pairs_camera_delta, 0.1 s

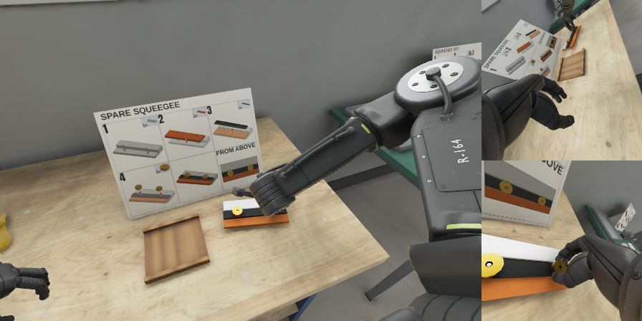R 89 130 603, -2 73 68, 45 -60 66, 20, tips 12 24 104, 20 55 105, 5 56 105, -9 36 47, -18 35 43. L -353 236 353, 0 73 68, -57 56 -60, 34, tips 12 -16 104, 20 -62 105, 5 -62 105, -8 -34 56, -18 -33 50. Base. Head -20 43. Camera 1425, 0 -73 -68

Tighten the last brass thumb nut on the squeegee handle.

R: position x=+2 y=-2 z=+0 rotation rx=+0.2 ry=+5.6 rz=+3.9 grip=-15 thumb thumb_x=+4 thumb_y=+17 thumb_z=-5 index index_x=-1 index_y=-10 index_z=-3 middle middle_x=+0 middle_y=-9 middle_z=-3 ring ring_x=+0 ring_y=+0 ring_z=+0 little little_x=+0 little_y=+0 little_z=+0 | L: position x=-1 y=+0 z=+0 rotation rx=+0.0 ry=+0.0 rz=+0.0 grip=+1 thumb thumb_x=+0 thumb_y=+0 thumb_z=+0 index index_x=+0 index_y=+1 index_z=+0 middle middle_x=+0 middle_y=+0 middle_z=+0 ring ring_x=+0 ring_y=+0 ring_z=+0 little little_x=-1 little_y=+0 little_z=-1 | base forward=+0 left=+0 turn_left=+0.0
